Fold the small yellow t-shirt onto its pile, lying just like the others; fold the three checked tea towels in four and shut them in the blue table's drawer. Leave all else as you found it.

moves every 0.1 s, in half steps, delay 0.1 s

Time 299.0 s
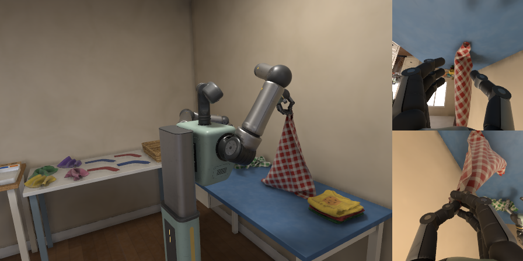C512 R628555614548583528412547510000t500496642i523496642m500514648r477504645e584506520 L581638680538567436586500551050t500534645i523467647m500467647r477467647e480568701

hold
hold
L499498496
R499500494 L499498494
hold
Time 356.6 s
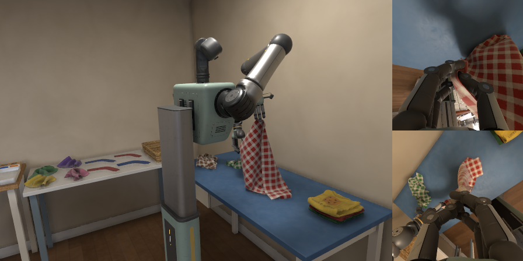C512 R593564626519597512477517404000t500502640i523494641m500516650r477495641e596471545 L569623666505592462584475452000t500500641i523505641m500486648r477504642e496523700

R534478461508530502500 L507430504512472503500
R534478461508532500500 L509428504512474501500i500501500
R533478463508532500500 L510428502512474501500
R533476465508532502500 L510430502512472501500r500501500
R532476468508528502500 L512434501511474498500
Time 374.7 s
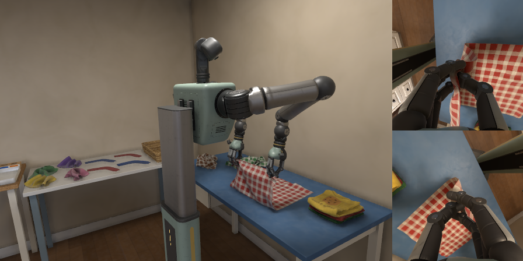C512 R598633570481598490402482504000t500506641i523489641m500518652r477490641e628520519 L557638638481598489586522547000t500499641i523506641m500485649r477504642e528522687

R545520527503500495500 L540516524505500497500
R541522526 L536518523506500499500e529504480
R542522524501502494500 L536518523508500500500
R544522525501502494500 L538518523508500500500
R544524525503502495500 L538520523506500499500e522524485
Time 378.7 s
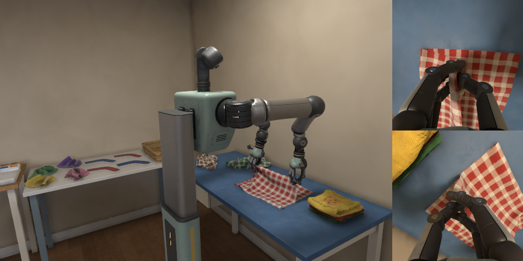C512 R635654593494600497400494508000t500506641i523489641m500518652r477490641e626541534 L591655658480598508586514549000t500499641i523506641m500485649r477505642e547543671

Re499518498 Le497516503
R498498500e499520498 Le495520503
Re499520498 Le495520503
Re499520498 Le496518501
Re499520498 Le496518499
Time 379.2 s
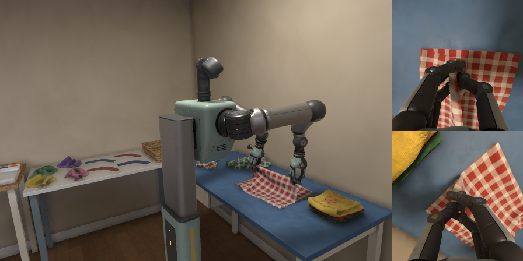C512 R635654593494600497400494508000t500507641i523489641m500518652r477490641e626546531 L591655658480598508586514549000t500499641i523506641m500485649r477505642e545547673

Re497520497 Le496518499
Re497522497 Le496520499
Re496522499 L498498500e496520499
Re496520501 Le497520497
Re496518501 Le499518498
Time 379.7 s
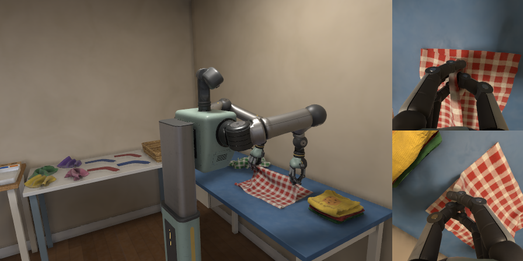C512 R635654593494600497400494508000t500506641i523489641m500518652r477490641e625550529 L591655658480598508586514549000t500499641i523506641m500485649r477505642e542551673

R498500500e498518501 Le499516498
Re497516503 L498500500e499514498
Re497514503 Le501514496
Re497512503 Le501512496
hold
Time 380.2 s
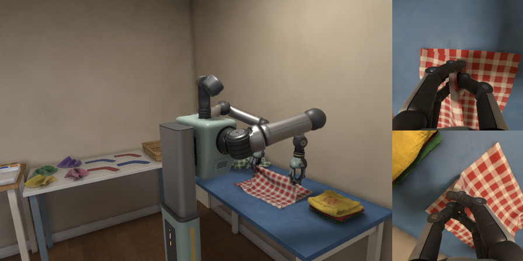C512 R635654593494600497400494508000t500506641i523489641m500518652r477490641e625554528 L591655659479598508586514549000t500499641i523506641m500485649r477505642e541554673

Re499508504 Le503508497
R496500499
hold
hold
hold
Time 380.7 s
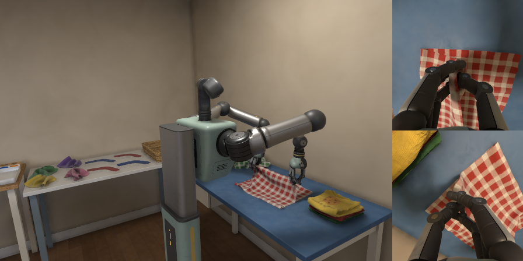C512 R635654593494600497400494508000t500506641i523489641m500518652r477490641e625554528 L591655659479597508586514549000t500499641i523506641m500485649r477505642e541555673

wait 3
R497500497 L497500497 B501500500
R491500494 L491500494 B503500500
R488498491 L486500491 B506501500
R484498488 L482498488 B510501500
R480500487 L480498487 B512501500
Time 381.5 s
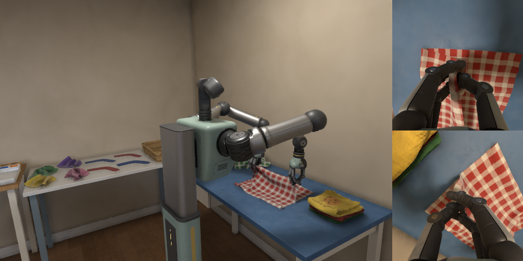C512 R635654593494600497400494508000t500507641i523489641m500518652r477490641e627554527 L590655658479597509586514549000t500499641i523506641m500485649r477505642e542555676

R477500486 L478500487 B513501500
R475498484 L475500484 B514501500
R474496481 L474498481 B514501500
R475498484 L477498484 B513501500
R481500485 L479498485 B511501500
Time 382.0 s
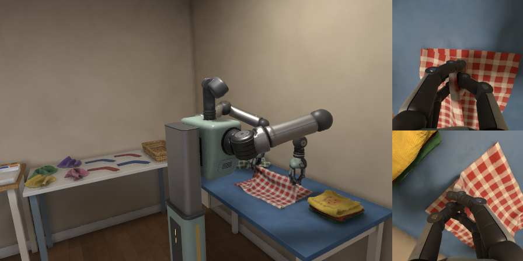C512 R635654593494600497400494508000t500506641i523489641m500518652r477490641e633554527 L591655658479598508586514549000t500499641i523506641m500485649r477505642e545555683

R484498490 L484498490 B508501500
R489498493 L489498493 B505501500
L493498496
R497498497
hold
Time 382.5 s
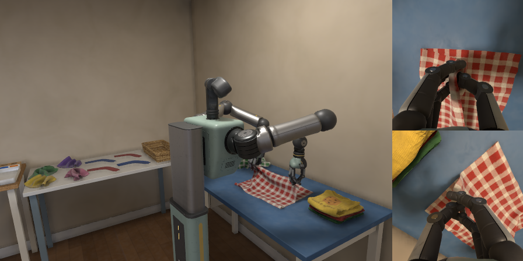C512 R635654594494600497400494508000t500507641i523489641m500518652r477490641e636554527 L590655658479597508586514549000t500499641i523506641m500485649r477505642e546555685

hold
hold
hold
R498498500
R498498500 L498498500
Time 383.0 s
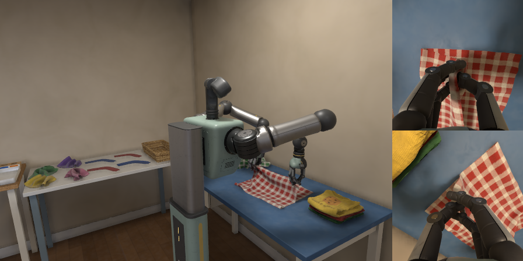C512 R635654593494600497400494508000t500506641i523489641m500518652r477490641e635554527 L590655658479597508586514549000t500499641i523506641m500485649r477505642e547555685

R501500502 L501500502
R507506506500500498500 L507504506502500500500e514492485
R516512510501502496500 L516512512506500501500e523484473
R523518514503502497500 L525514516506500501500e529484464
R530522519503502497500 L532518522508500502500e534494461
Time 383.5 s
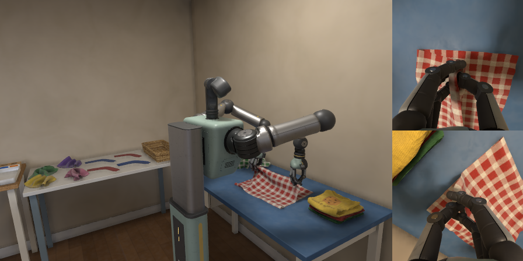C512 R639657596496600498400496509000t500507641i523489641m500518652r477490641e636556529 L594658661478597511586514550000t500499641i523506641m500485649r477505642e550552680

R534522522501504494500 L535518525508500500500e535506463
R534522522502504492500 L533520524508502500500
R532522522503504495500 L533522524508502502500
R532520522503504495500 L533520524508500502500
R532522522 L533520524508500500500
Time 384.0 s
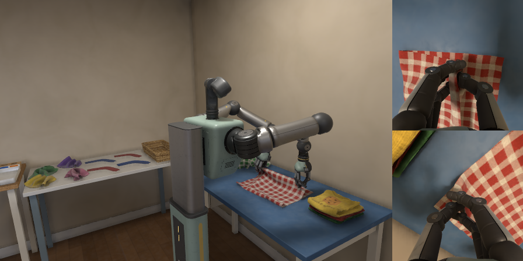C512 R648663602500600500401500512000t500506641i523489641m500518652r477490641e636560535 L604663668476595518586512550000t500499641i523506641m500485649r477505642e559556671

R532522522501504496500 L533520524508500500500
R529518523503506497500 L531520524508502502500
R526516520503504497500 L528518521506502501500
R523512518501504496500 L525514516504500501500
R514508511 L516508512504500499500
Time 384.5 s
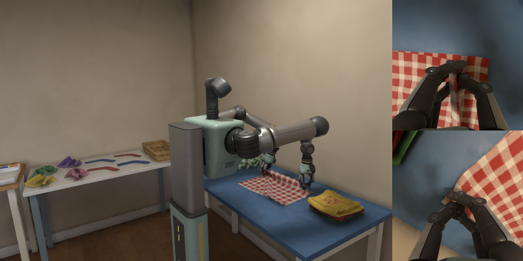C512 R657669608502600501401502516000t500506641i523489641m500518652r477490641e635565542 L613669674475594524586510550000t500499641i523506641m500485649r477505642e566563662

R507504506 L506504508
R501500502502500499500
hold
hold
hold
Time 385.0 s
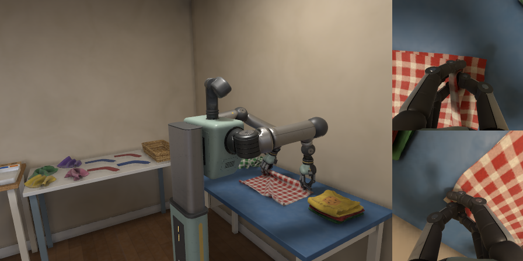C512 R658670609503600502401503516000t500506641i523489641m500518652r477490641e635566543 L614670675476594525586509550000t500499641i523506641m500485649r477505642e567564661

hold
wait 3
R498500500 L500500500498500501500
R500502502498500501500 L501500502495498505500
R501508504 L501504504488496507500
R503510507500500502500 L503504507484496508500
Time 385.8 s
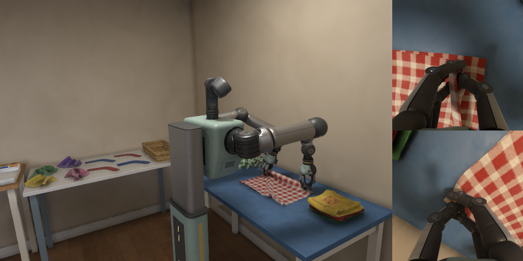C512 R658670609502600501401502516000t500507641i523489641m500518652r477490641e635566545 L615670675473594522585513551000t500499641i523506641m500485649r477505642e568567659

R503510505500500502500 L502504509486496509500
R501510504 L504502509488496507500
R501508502498500501500 L501500504490496506500e521578445
R501504502 L498498500493498503500
R501502502 Le505538477
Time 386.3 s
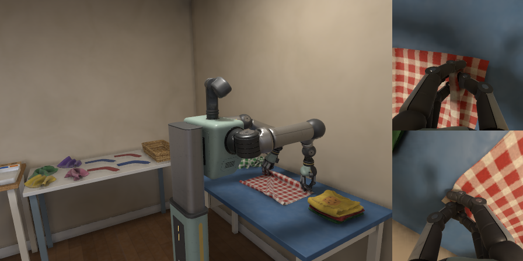C512 R659673611501600500401501516000t500506641i523489641m500518652r477490641e634569548 L616671677466594509582525552000t500499641i523506641m500485649r477505642e572580650

R498500501
hold
hold
hold
hold
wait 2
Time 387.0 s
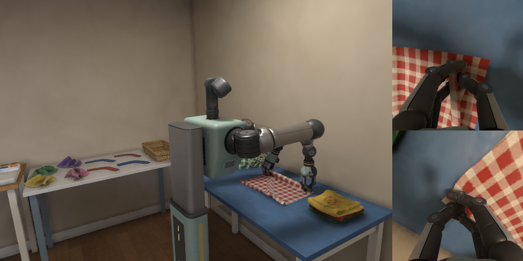C512 R660674611501600500401501516000t500507641i523489641m500518652r477490641e634569548 L617671677466594509582525551000t500499641i523506641m500485649r477505642e573582649

R500500498m500472488 L492498500499500498500e498496510
R502500499t500510493i500502501m500472489r500502502 L494498501499500496500t500490494i500498501m500520492r500499500e491486521
R502498499t500497501i500509504m500480492r500509504 L495498503499500496500t500502500i500490503m500512495r500491503e493482519
R502498499t500494502i500512505m500483494r500511505 L496498501497500495500t500508503i500487505m500509497r500489504e494486517
R503498497t500485505i500514504m500487494r500514504 L496498501497500493500t500513504i500485504m500504497r500486504
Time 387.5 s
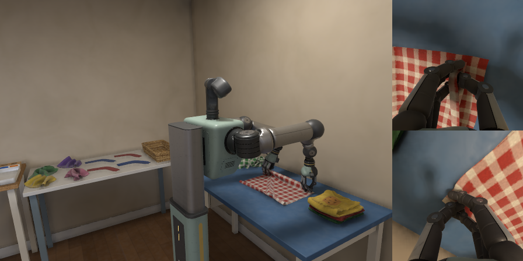C512 R661674611501600500401501516000t500503642i523496644m500516652r477496644e634569549 L617671677468595507583524551000t500501641i523499644m500486649r477499644e571577654

R502500499t500492503i500507503m500483494r500506503 L498498501497502493500t500512505i500492503m500507497r500492503
R502500499t500490501i500506501m500490494r500507501 L498498501497502495500t500513503i500493501m500502497r500493501
R502498499t500499498i500501501m500493497r500501501 L498498501499500496500t500506502i500497501m500500499r500497501
R505498497t500498499i500504500m500500498r500504500 L498498501499500494500t500505500i500495500m500495500r500495500
Rt500500499i500503500m500500499 L498498501497500493500t500500499i500498500m500497501r500498500
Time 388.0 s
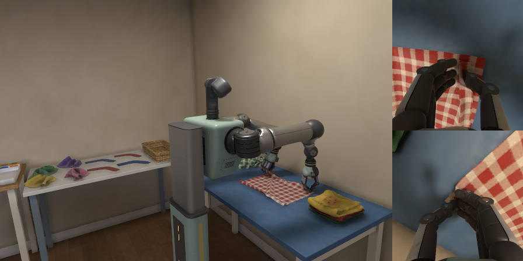C512 R662674611501600500401501516000t500492645i523504647m500507647r477504646e634569549 L618671678473596506584520550008t500515646i523489647m500489646r477489647e568574660

R502500499t500497500i500506500m500503499r500506500 L500498502497500495500t500503499i500495500m500495501r500495500
R502500499t500499500i500503500m500501499r500503500 L500498502499502496500t500501500i500498500m500498501r500498500
R505498497t500496500i500505500m500504499r500506500 L500498500499502496500t500504500i500495500m500495500r500495500
R505498497t500498500i500502500r500504501 L498498500497500493500t500501500i500498500m500498500r500499500
R503498497500500500500t500495500i500505500m500506500r500507501 L498498501497500493500t500505500i500495500m500495500r500496500
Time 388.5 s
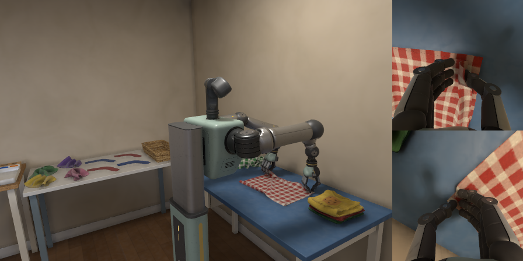C512 R664674610501600500401501516005t500489645i523510646m500511646r477510646e634570549 L619671678478597505586517549016t500518645i523484647m500484646r477484647e566572665

R502498499t500492500i500507500m500509500r500507501 L497498503t500507500i500493500m500493500r500493500
Rt500490500i500510500m500510500r500510500 L498498501499500498500t500510500i500490500m500490500r500490500
Rt500488500i500511500m500510500r500511500 Lt500512500i500489500m500489500r500488500
Rt500488500i500512500m500509500r500512500 Li500491500m500491500r500491500
Rt500488500i500511500m500509500r500511500
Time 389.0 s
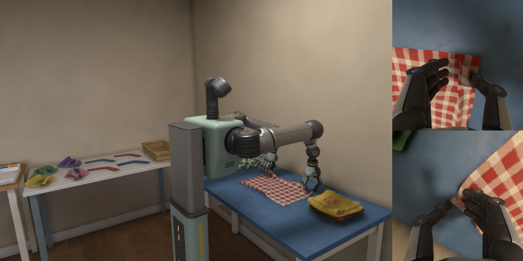C512 R665674610500600500401500516030t500476645i523523646m500524646r477523647e634570550 L619671679480598504586515549040t500529645i523472647m500472647r477472647e564572667

hold
Lt500502500
L494498499
R496498499 L492498498
hold
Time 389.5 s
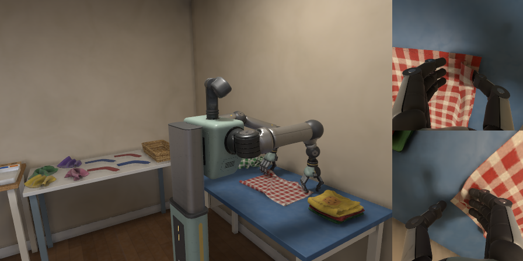C512 R665674610500600500401500516044t500468645i523530646m500530646r477530647e634570549 L619671679480598504586515549045t500532645i523469647m500469647r477469647e564571667

hold
hold
R499496498 L500500502501502496500
R500494498 L503502505500502492500
R502490500 L507502512499500485500
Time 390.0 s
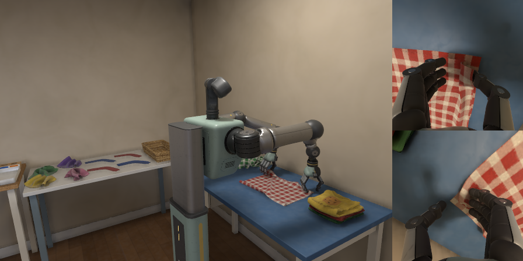C512 R665674610500600500401500516045t500468645i523530646m500530646r477530647e634570549 L620671680483598504587513548046t500533645i523469647m500469647r477469647e563571669

R504488501 L517504516499502477500
R510488500500500498500 L524502522500502475500
R515488499503500497500 L529500525501500480500
R519488498503500497500 L533498524502500482500
R522486495503500495500 L532498522504502484500
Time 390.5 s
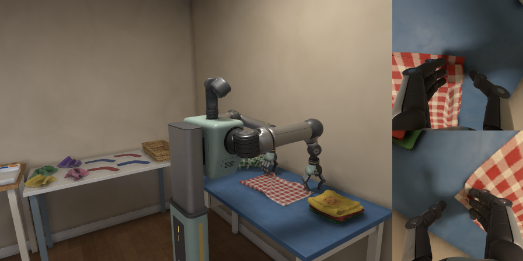C512 R669671611502600501401502516045t500468645i523530646m500530646r477530647e634568549 L628672686502600504588496547046t500533645i523469647m500469647r477469647e557571678

R520482494504500493500 L522492520505502487500
R518474494504500493500 L510482517506500485500
R516466493504500493500 L499466514506500485500
R514462491503500495500e500478492 L492456515507500487500
R509462488503500497500 L489456514506504491500
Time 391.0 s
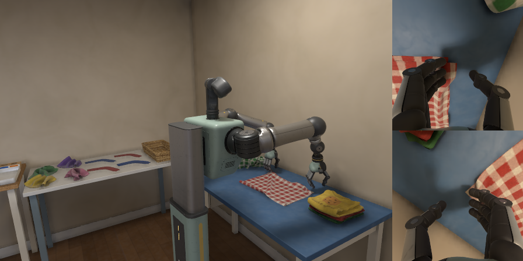C512 R674664609508600504402507516045t500468645i523530646m500530646r477530647e634564545 L631666691514598510587483546046t500533645i523469647m500469647r477469647e551566684

R505466487503500497500 L487462513503508497500
R501468486 L485466513502510500500
R500468484 L481466512502512500500
R494468482 L477468509502512500500e484472507
R490468479500500498500 L473468508501512502500e484476507
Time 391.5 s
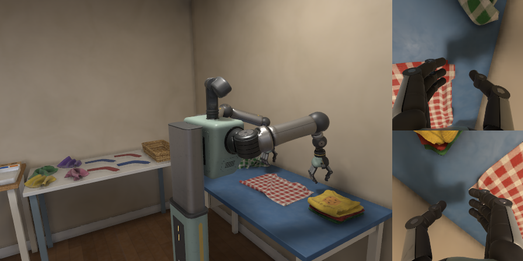C512 R675656605510599506402509516045t500468645i523530646m500530646r477530647e635558539 L627657694517598511591480537046t500533645i523469647m500469647r477469647e544559688

R489470479 L470468507501512502500e479478510
R487470478 L468470507502512500500
R481472477 L463474508502512500500
R479472475500500498500 L459474507501512502500
R473474473 L456474504501512502500
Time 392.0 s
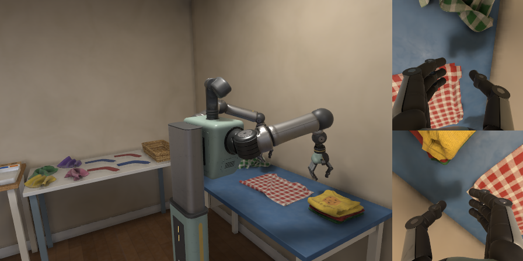C512 R671648600511599506402510516045t500468645i523530646m500530646r477530647e635553530 L618650697517598511595481526046t500533645i523469647m500469647r477469647e536552692

R472476471 L454476502502512500500
R472478471 L454478502502510500500
R473482475502500500500e496486472 L458484503501508502500
R477486482 L469490501501506502500
R486492489 L480492499502504500500
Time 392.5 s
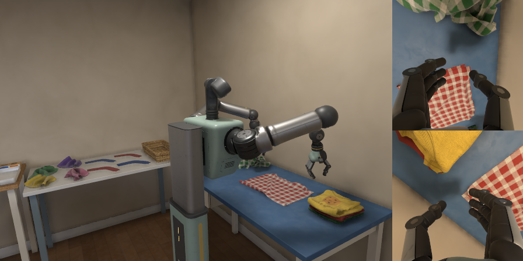C512 R665643593512599507402511516045t500468645i523530646m500530646r477530647e634549520 L607645697517598511597482517046t500533645i523469647m500469647r477469647e526549697

R493496494 L490496500500502500500
hold
hold
hold
hold
hold
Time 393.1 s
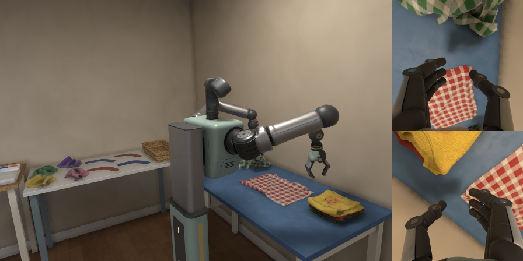C512 R664643592512599507402510516045t500468645i523530646m500530646r477530647e634549520 L606645698517598511597482516046t500533645i523469647m500469647r477469647e524548697

L500496498
hold
L500498498
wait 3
R492498500500498500500 L499498498500498500500
R485498505498492500500 L499498498500492500500
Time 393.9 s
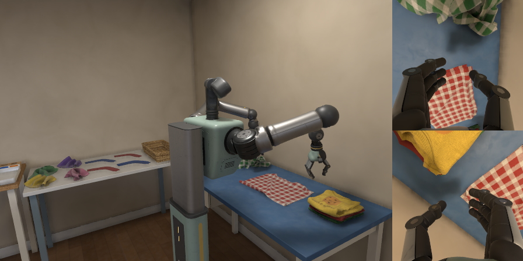C512 R664643592512599507402510516045t500468645i523530646m500530646r477530647e634549520 L607645697517598511597482517046t500533645i523469647m500469647r477469647e525548697

R474498512499484498500 L500498498498486500500
R463498518498478500500 L500498500496480499500
R453498524496472499500 L500500500496474499500
R448498527496468499500 L502500499494470499500
R446498528496466499500 L505500497494468499500
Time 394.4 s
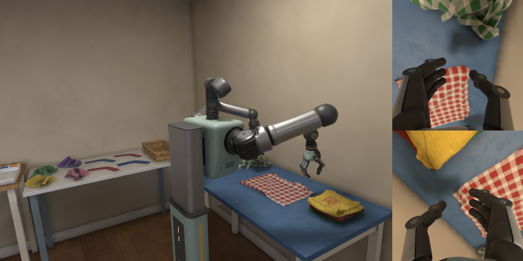C512 R655643597511599507401512497045t500468645i523530646m500530646r477530647e633547524 L607645697515598511592482534046t500533645i523469647m500469647r477469647e526550697

R446500528496466501500 L503500497496468499500
R446500528496466501500 L501500494496470499500
R447500526496466499500 L503500495494470499500
R448498527496466499500e491486537 L505500495494470499500
R448498529496466499500 L503502495496470499500
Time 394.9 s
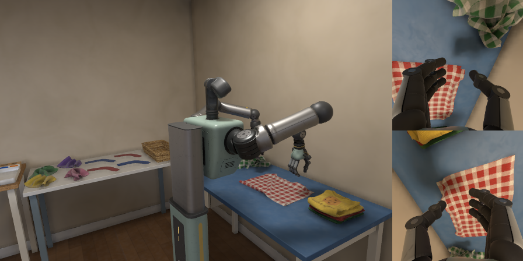C512 R641643605510599506407511465045t500468645i523530646m500530646r477530647e632545532 L609645697513599510578484560046t500533645i523469647m500469647r477469647e529552696

R450498529496466499500 L503502495496470499500
R453498526496468501500 L505502495494472499500
R469498517498480501500e501514521 L503500495496482499500
Re514538503 Le510498494
Re520550494 L499498498
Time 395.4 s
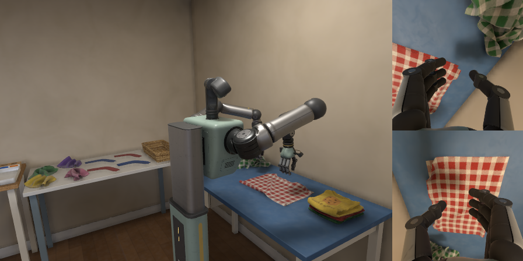C512 R630643612508600505418510443045t500468645i523530646m500530646r477530647e631546538 L610646696512599509563486576046t500533645i523469647m500469647r477469647e531553695

Re517550496
R489500502500494500500 L499500496500494500500
R470498515498480500500 L501500496498482500500
R456498529496470499500e486486544 L503502495496472499500
R450498531494466499500e484490550 L503504495494468499500
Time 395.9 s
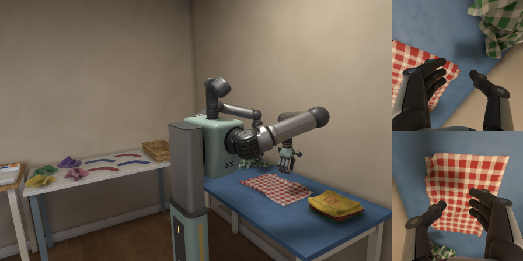C512 R627643614508600505424510436045t500468645i523530646m500530646r477530647e632551542 L611646695511599509556486582046t500533645i523469647m500469647r477469647e532554695

R451498532496466499500e488500544 L504502493494470499500
R454500530496466499500e485500546 L504502491494472499500
R452502528496466499500 L507504489494472501500
R452502528494466501500 L506504491494474501500
R454502528494468501500 L506502491496474501500
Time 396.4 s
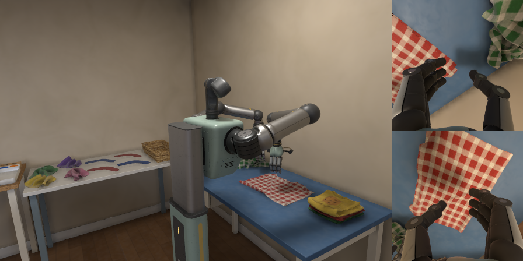C512 R614643622507600503449507414045t500468645i523530646m500530646r477530647e628550554 L612648694509599506531492595046t500533645i523469647m500469647r477469647e534557694

R454504530496468499500 L505504489496474501500
R452506530496466499500 L507506487494474499500
R454508528494466501500 L507506487494474499500
R454510528494466501500 L507506487496474501500
R454514528496466501500 L508508485496474501500
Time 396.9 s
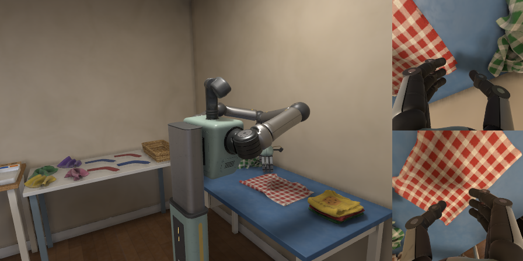C512 R602645631507600499477501403045t500468645i523530646m500530646r477530647e621550567 L614650691508600503508497600046t500533645i523469647m500469647r477469647e537560693

R456516529496466499500 L508508483494474499500
R458516529496468499500 L508510483494474499500
R458516531494468499500 L508512485494474501500e517508490
R457518533494466501500 L510512484494474501500e520500486
R459520536496466501500 L508512485496474501500e517502488
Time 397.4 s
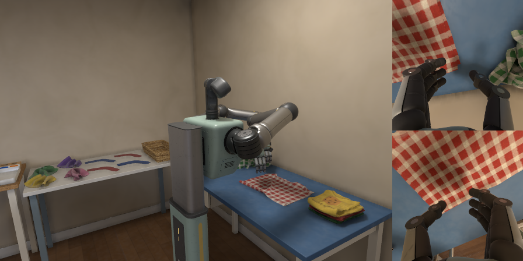C512 R589651640508600496512495401045t500468645i523530646m500530646r477530647e611552580 L617654687508600499480503598046t500533645i523469647m500469647r477469647e540562692

R461522536496466499500 L508516483496474499500e514514493
R463526536496468499500 L506522483496474501500e514520493
R462532540496470501500 L508526485494476501500
R464542541498472501500 L508534485495478503500
R469548538500476500500e460546538 L507538487497480503500
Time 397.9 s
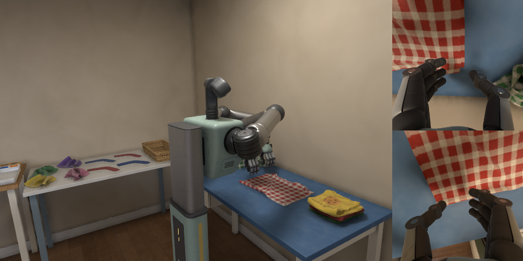C512 R579658650509599494538492408045t500468645i523530646m500530646r477530647e597557593 L619659684507600496460507591046t500533645i523469647m500469647r477469647e544567690

R474550531500480500500e481586528 L505540487497486503500
R482536523500486500500e500608516 L504528491498490501500
R492522506500494500500e505588505 L501516494
R497510497e502546500 L499504496500498500500
hold
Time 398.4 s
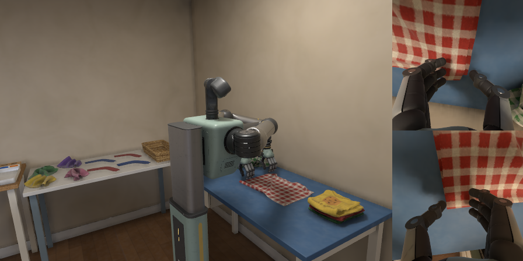C512 R575668657509599495550491414045t500468645i523530646m500530646r477530647e596577596 L621668682506600494451508587046t500533645i523469647m500469647r477469647e546571688

R499496498500500500500
hold
hold
hold
hold
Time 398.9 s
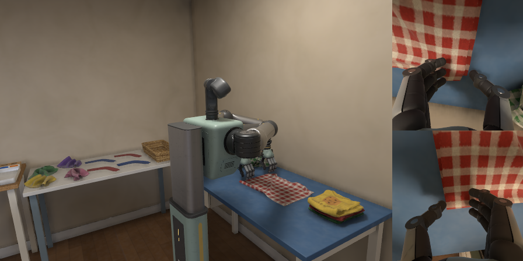C512 R575668657509599495550491414045t500468645i523530646m500530646r477530647e595577597 L621667682506600494451508587046t500533645i523469647m500469647r477469647e546571688

R499498496 L499498496
hold
R501498496
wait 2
R499502496 L500504498
R499508496 L501508496
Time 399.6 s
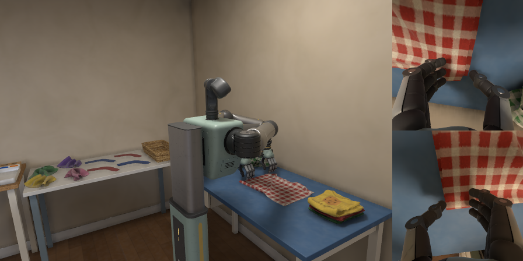C512 R575668657509599495550491414045t500468645i523530646m500530646r477530647e596577596 L621668682506600494451508587046t500533645i523469647m500469647r477469647e546572688

R499518496 L499518496500498500500
R499524498 L501526496498498501500
R499528498e496532499 L500530498
R501528496e496536501 L500528498
R501522496e496526501 L501520496500498500500
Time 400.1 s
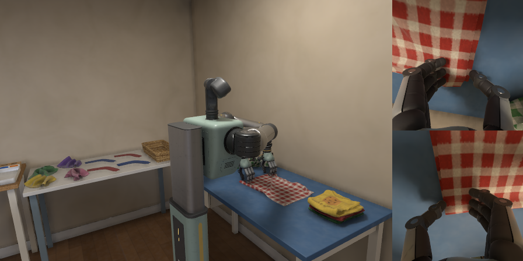C512 R575675657509599495550491414045t500468645i523530646m500530646r477530647e595582596 L621675682505600493450508586046t500533645i523469647m500469647r477469647e548576687

R499512496e498516500 L499512496
R499508496 L499506496
Lt500499500
Rt500498501
hold
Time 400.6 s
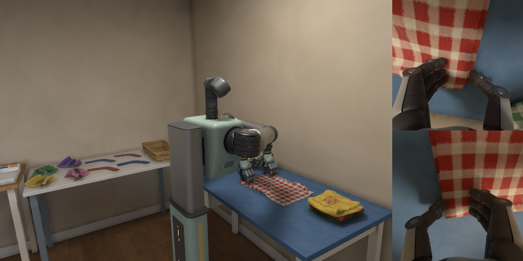C512 R575676657508600496550492414043t500469644i523530646m500530646r477530647e596584596 L621676682505600494449508586046t500533645i523469647m500469647r477469647e549576686

R499506494t500500501i500499500m500499500r500498500 Lt500498500i500502500m500502500r500502500
Rt500502500 Lt500497500
R500506492t500508498i500495499m500496499r500495499e495494503 L499506494t500489498i500506499m500506499r500506499
Rt500517496i500491498m500491498r500491498e492490506 Lt500480495i500510498m500510498r500510498
R502504490t500524492i500487497m500488497r500488497 L502504492t500474492i500513497m500513497r500513497
R504502493t500521494i500489498m500489498r500489498e495490503 L502502492t500478492i500512497m500512497r500512497
R502500492t500515495i500490498m500490498r500490498e497486503 L501498494498500500500t500485495i500510498m500510498r500511498
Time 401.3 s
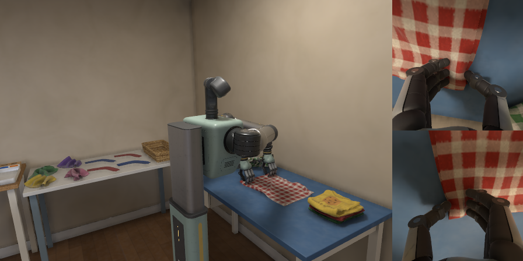C512 R576677656509600495550491414013t500489639i523518644m500520644r477519644e596582596 L622677681505600493449508586011t500511639i523482644m500482644r477482644e549577686

R499498494t500509498i500492499m500491499r500491499e497486505 Lt500492498i500508499m500508499r500508499
Ri500494499r500493499e498488501 L499498496t500497501i500505500m500506500
R501498496t500502501i500496500m500495500r500495500
Rt500502501e500492502 L499500494i500504500m500506499r500503500
R501498494i500498501m500496500 L501500494t500497500r500503500
